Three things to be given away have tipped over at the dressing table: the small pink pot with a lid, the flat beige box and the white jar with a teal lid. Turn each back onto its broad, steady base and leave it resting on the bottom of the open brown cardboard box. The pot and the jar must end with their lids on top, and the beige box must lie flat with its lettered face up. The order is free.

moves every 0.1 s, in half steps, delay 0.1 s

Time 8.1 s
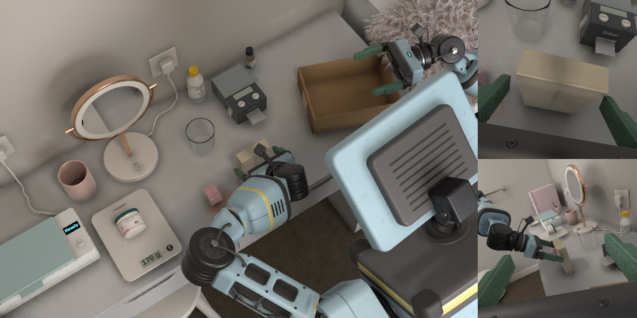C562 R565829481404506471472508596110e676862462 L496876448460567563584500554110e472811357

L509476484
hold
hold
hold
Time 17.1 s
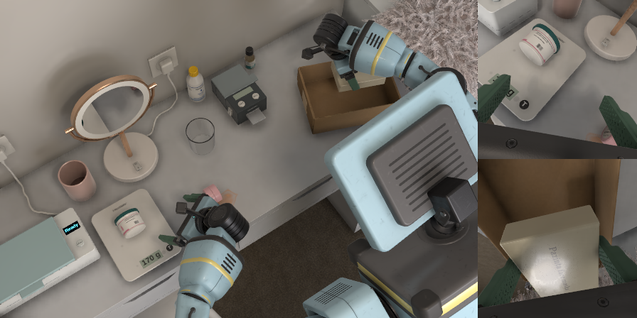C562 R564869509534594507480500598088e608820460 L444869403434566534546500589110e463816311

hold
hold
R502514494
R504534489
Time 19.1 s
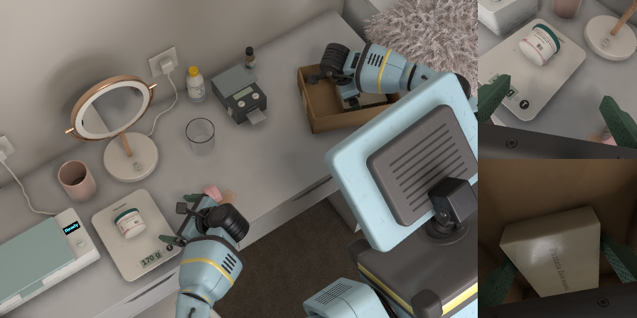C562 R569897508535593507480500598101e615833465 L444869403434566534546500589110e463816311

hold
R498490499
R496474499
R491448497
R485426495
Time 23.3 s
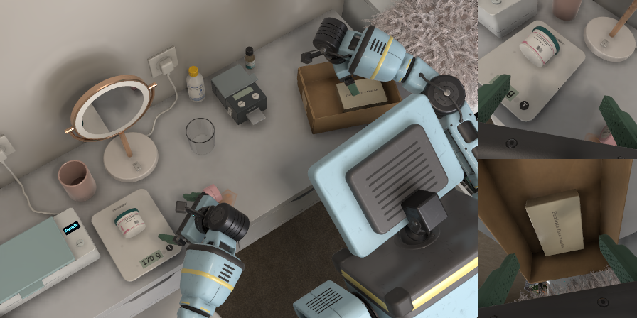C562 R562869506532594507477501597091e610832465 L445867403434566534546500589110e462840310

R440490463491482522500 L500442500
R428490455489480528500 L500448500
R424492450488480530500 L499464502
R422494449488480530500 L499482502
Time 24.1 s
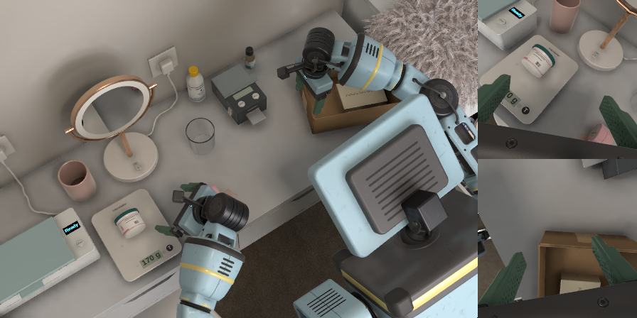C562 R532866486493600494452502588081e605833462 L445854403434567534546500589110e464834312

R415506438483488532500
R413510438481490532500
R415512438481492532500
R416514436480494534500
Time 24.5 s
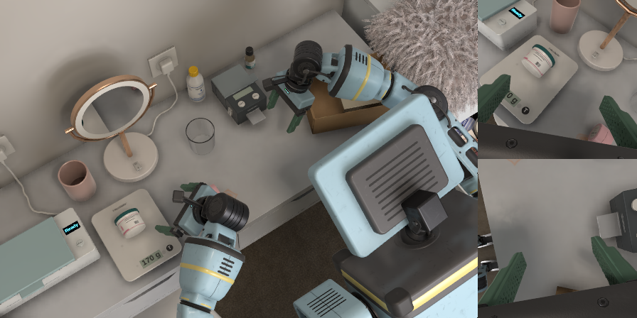C562 R513867472471594480444500583081e599838460 L445854404434567534546500589110e463834312

R420518436480496534500
R425524435480498534500
R429530434479498533500
R435536434477500532500
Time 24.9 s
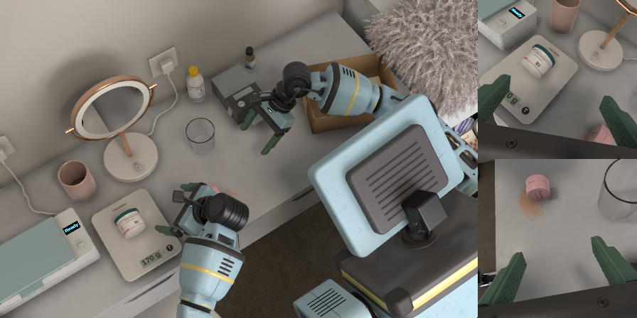C562 R493872456447577464441498581081e595847459 L445854404434567534546500589110e464834312

R442540434477504530500
R450546439478506529500e503566503
R457546446479506527500
R469538460483506520500
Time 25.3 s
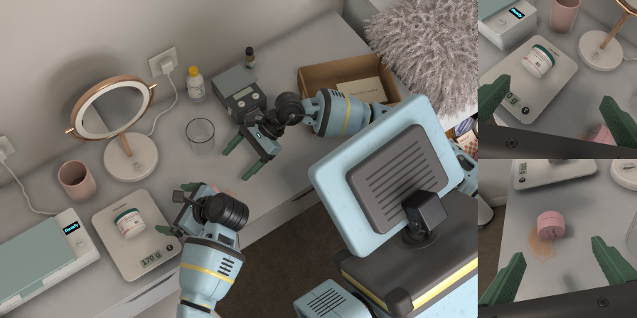C562 R481881442431556454444499583081e594861459 L445854404434567534546500589110e463834312

R479526474489504513500
R489512488496502507500
hold
hold
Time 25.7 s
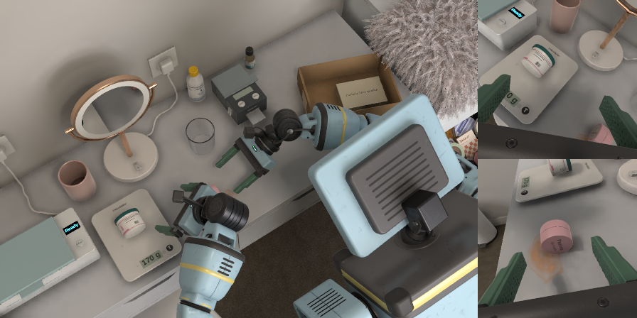C562 R477885437426547453446500584081e594870458 L445854404434567534546500589110e464834312

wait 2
R494508494
R485514487
R475522479
R466528476
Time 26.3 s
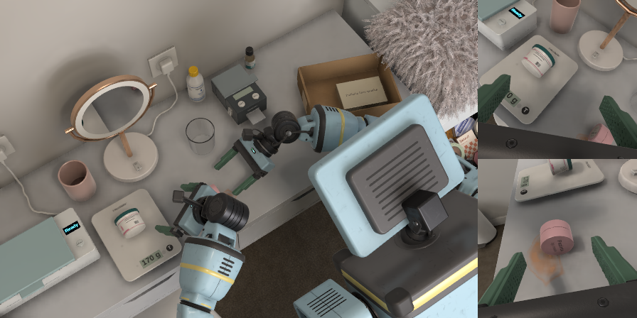C562 R475887436426547453446500584081e593871457 L445854404434567534546500589110e463834312

R464532475
R470528477
R478520484
R486512491
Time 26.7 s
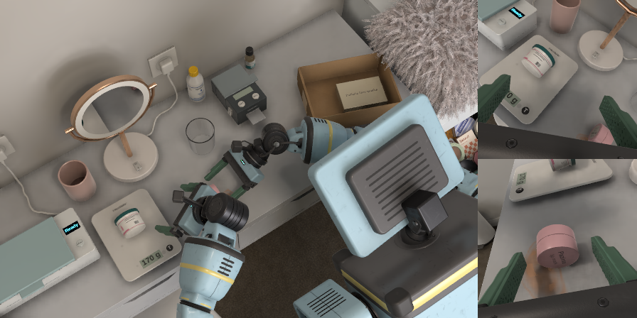C562 R468893431426547452446500584081e585873449 L445854404434567534546500589110e464834312

R493506496
hold
hold
R500500500500500500460
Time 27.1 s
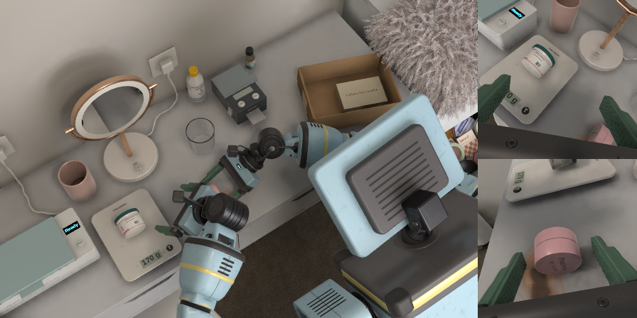C562 R466895430426547452446500584081e583873447 L445854404434567534546500589110e464834312

R500500500500500500460
R500500500500500500460
R501500503500500500460
R501500503500500500460
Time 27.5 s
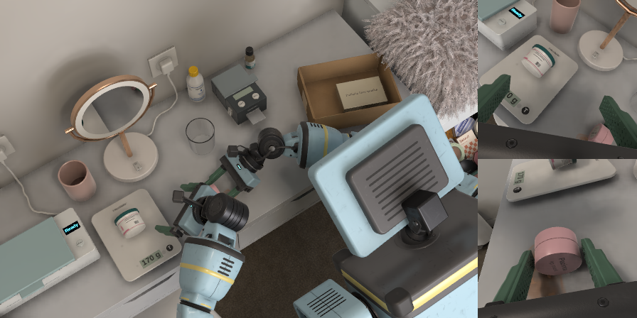C562 R466895430426547452446500584050e583873447 L445854404434567534546500589110e463834312

R500500500500500500490
R500500500500500500490
R500500500500500500490
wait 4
R500492500
R500482500498502499500
R501468503493508496500
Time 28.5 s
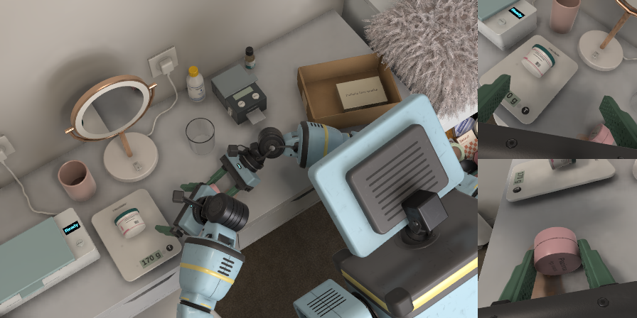C562 R466895430426547452446500584049e584873447 L445854404434567534546500589110e464834312

R503460505490512491500
R510454509487516487500
R518452514486522485500
R525454525483524482500 L500500500
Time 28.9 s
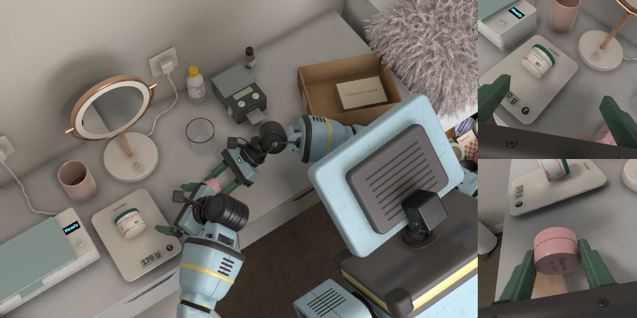C562 R467886431425549456454509588049e585868450 L445854404434567534546500589110e464834312

R532462530481526481500
R537470533481526481500
R539472536481526481500
R541474537481526481500
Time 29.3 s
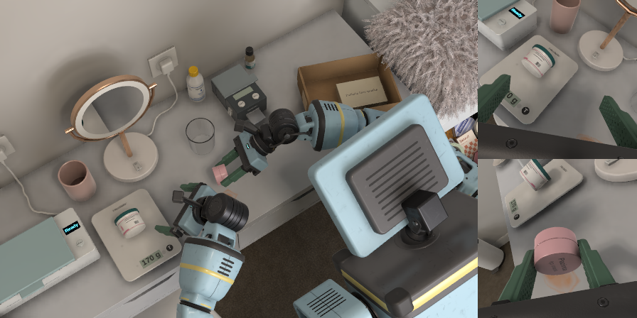C562 R474878437424554464474527593049e592859458 L445854404434567534546500589110e463834311

R541474535481526481500
R541476535479526480500
R541478535479526480500
R541480535481526481500
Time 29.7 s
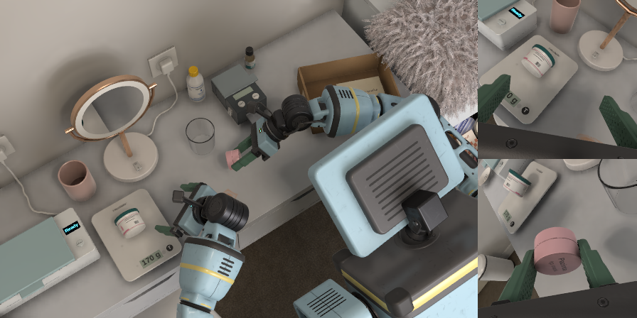C562 R483872445426560470498543590049e600851464 L445854404434567534546500589110e464834311

R541484535482526479500
R541486535482526479500
R541486535481526481500
R542488533481526481500
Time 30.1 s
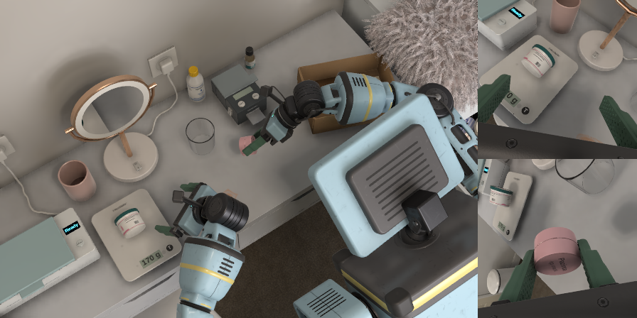C562 R492868453430567476523554581049e607845467 L445854404434567534546500589110e463834312

R542488533481526481500
R541488535482528479500e526470504
R542490533482526479500
R542490533481526481500
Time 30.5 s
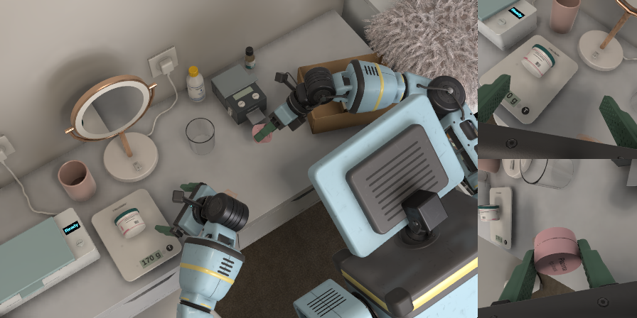C562 R502866460436574479547560565049e613840469 L445854404434567534546500589110e463834312

R542494533481526481500
R541496535481526481500
R542500533481526481500
R542500533482526479500
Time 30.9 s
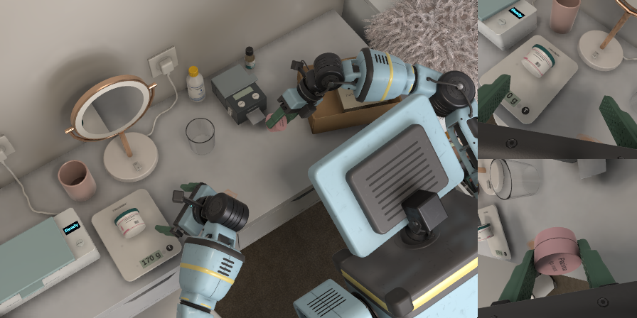C562 R511864468443579480567560544049e618836470 L445854404434567534546500589110e463834312

R542498531482526479500
R542500531481526481500
R542500531481528481500
R541502530481526481500
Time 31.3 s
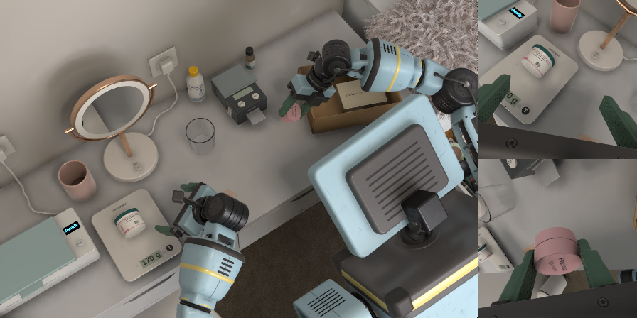C562 R521864475451585479582553520049e621834471 L445854403434567534546500589110e463834312

R537504527481526481500
R537506527481526481500
R537506527482526479500
R535508526482526479500
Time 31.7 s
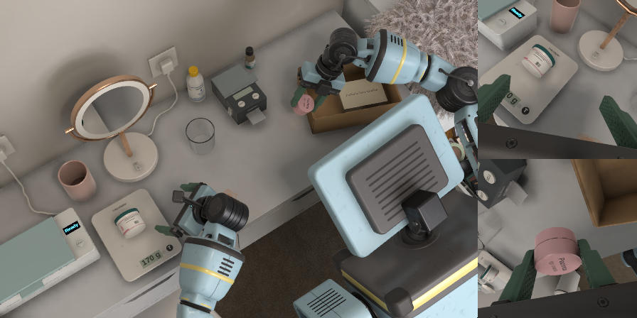C562 R529865481459588475591541495049e624834471 L445854404434567534546500589110e463834312

R534508524481526481500
R536510525481526481500
R536510525481526481500
R532508523483526482500
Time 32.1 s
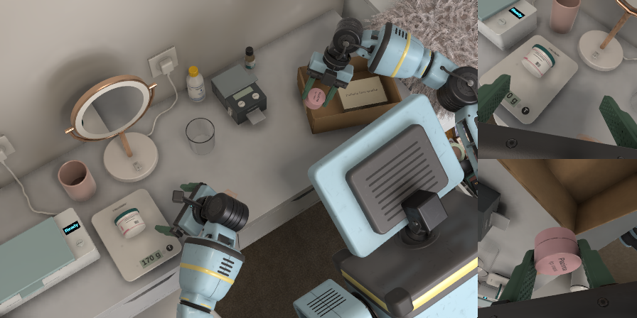C562 R538867487467589469593525471049e624834471 L445854404434567534546500589110e463834312

R530508523483524482500
R529508520485522482500
R523506514487518487500
R516504509492512491500
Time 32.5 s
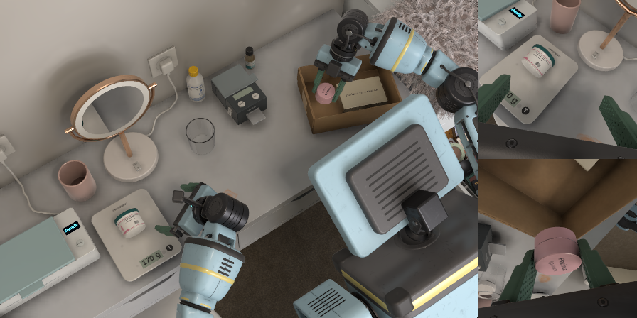C562 R545869492473589463587507452049e624835472 L445854404434567534546500589110e463834312

R510502508494508494500
R505500504
hold
R500500500
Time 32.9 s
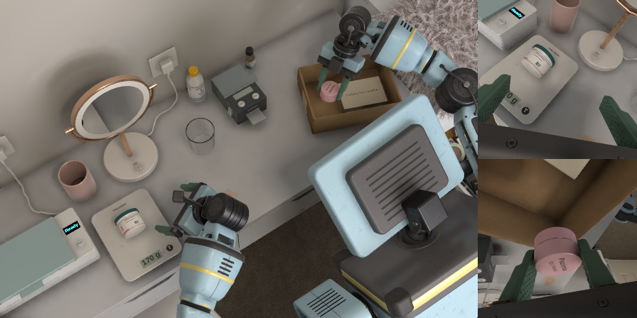C562 R547870493474588460584500446049e623836472 L445854404434567534546500589110e464834312

hold
Re499492497
Re502484494
Re498478493
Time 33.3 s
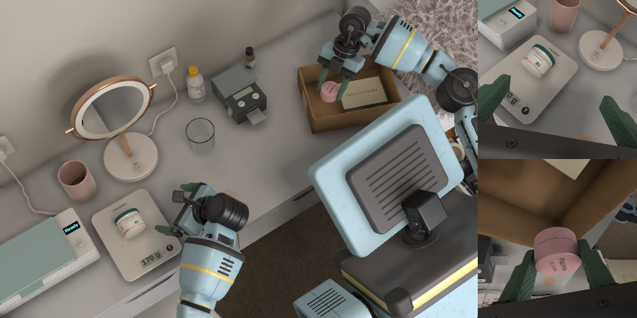C562 R547870493474588460584500446049e623835472 L445854404434567534546500589110e463834312

Re497474491
Re497476491
Re497478491
Re495478490 Le499506504
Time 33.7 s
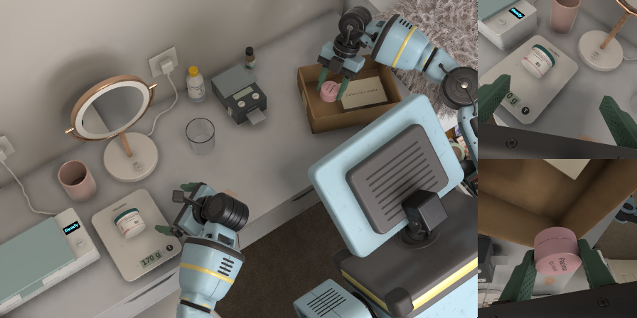C562 R547870493474588460584500446049e623830470 L445854404434567534546500589110e464834312

Re494478487
Re492478487
hold
hold
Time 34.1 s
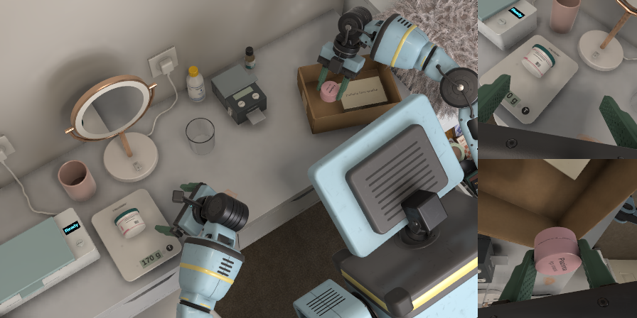C562 R547870493474588460584500446049e621826467 L445854404434567534546500589110e463835312

hold
R500514500
R499532497
R499556497e515532520
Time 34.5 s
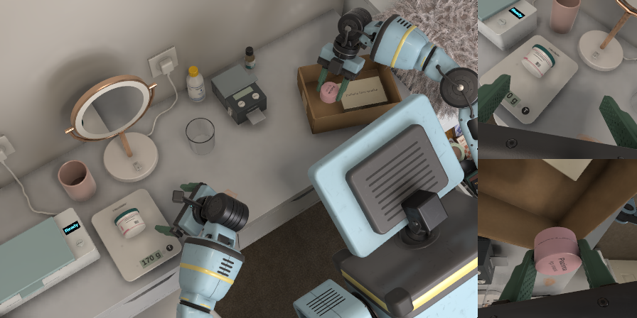C562 R547872493474588460584500446049e621826467 L445854403434567534546500589110e463835312

R499574497e520550528
R498580499e518550523
R498574499
R501560498
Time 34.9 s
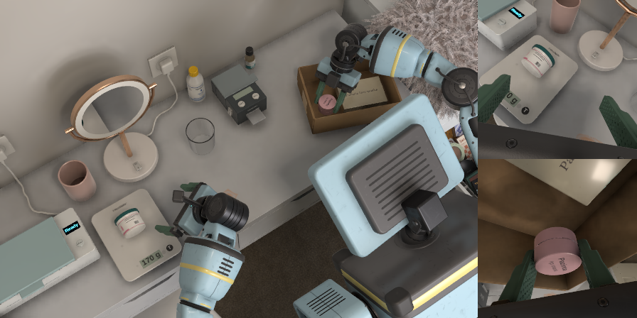C562 R547888493474588460584500446049e625834472 L445854404434567534546500589110e463835312

R500542500
R501526503
R500516500
hold
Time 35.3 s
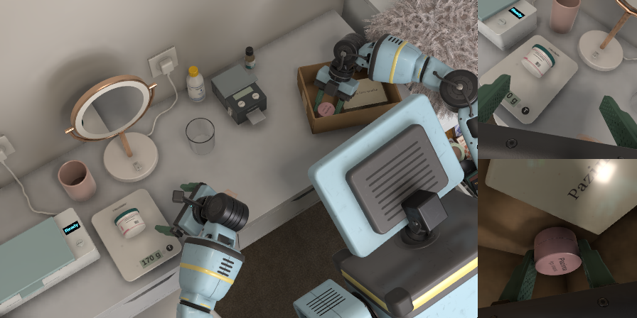C562 R547896493474588460584500446049e625839473 L445854404434567534546500589110e463835312

R501506498
hold
hold
R500506500501500498511
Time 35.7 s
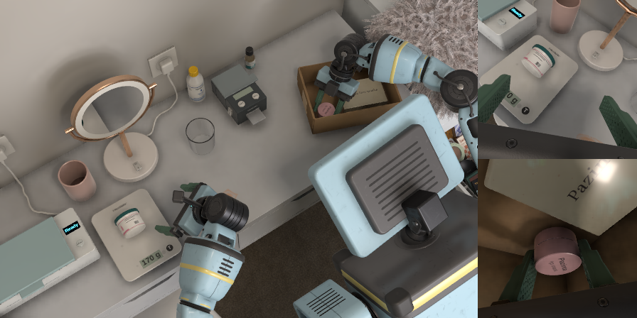C562 R547896493474588460584501446049e626839473 L445854403434567534546500589110e463835312

hold
hold
hold
R500496500
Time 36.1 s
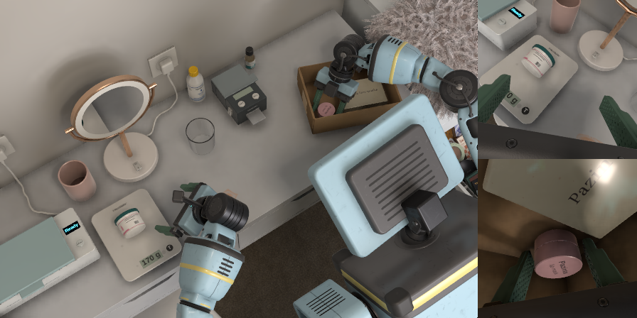C562 R547897493474588460584500446060e625840473 L445854404434567534546500589110e463835312

R500488500
R500474500
R500450500
R501428498
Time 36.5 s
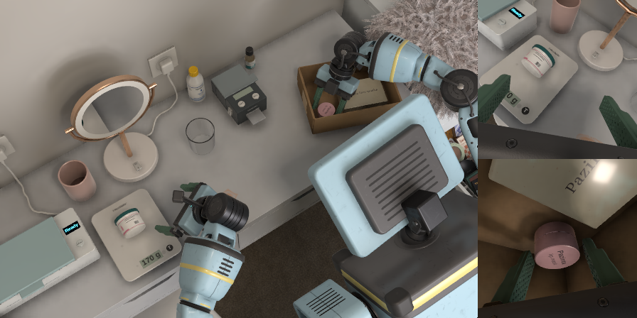C562 R547894493474588461584500446060e625838473 L445854404434567534546500589110e463835312

R498412499
R500410500
R500430500
R500454500
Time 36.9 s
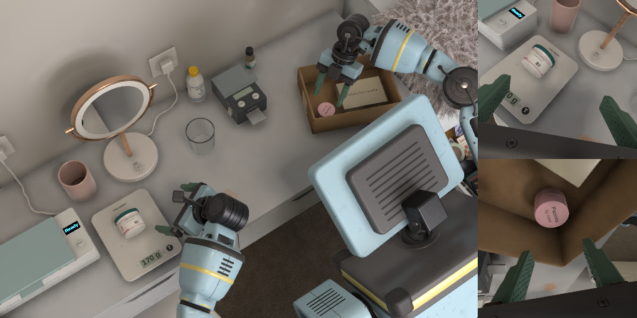C562 R547874493474588461584500446060e624831470 L445854404434567534546500589110e463835312

R498478499
hold
R500500500
hold
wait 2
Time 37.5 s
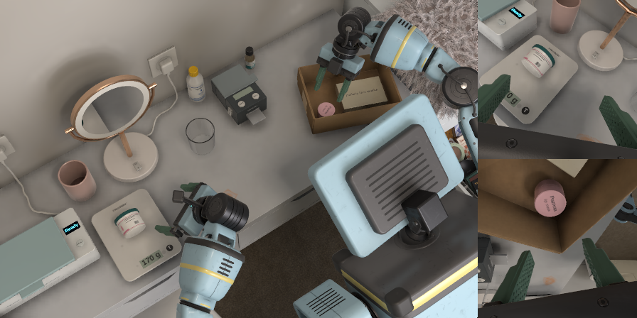C562 R547870493474588460584500446060e622829469 L445854404434567534546500589110e463835312

L498502499501496498474
L496504501501490496500
L496506501502484494500
L494508500504478493500
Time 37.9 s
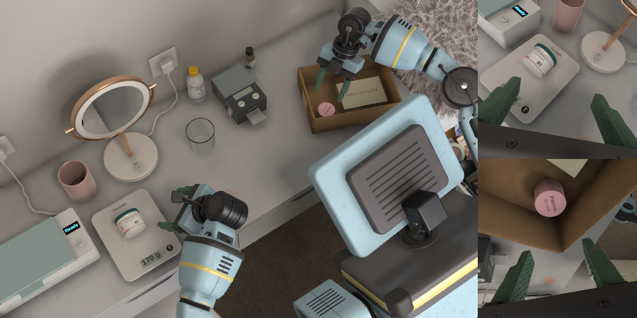C562 R547870493474588460584500446060e622829469 L444854404433568532541498591084e463834313

L491510501506470489500
L491512501506466487500
L491512501506466487500
L491512501506464487500
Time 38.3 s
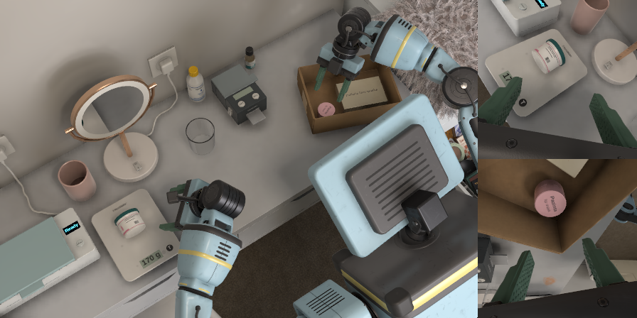C562 R547870493474588460584500446060e622829469 L442857404434572519519491598084e463832318

L493512502506464487500
L493512502506466487500e499498529
L491514501507466485500
L491516503508468484500
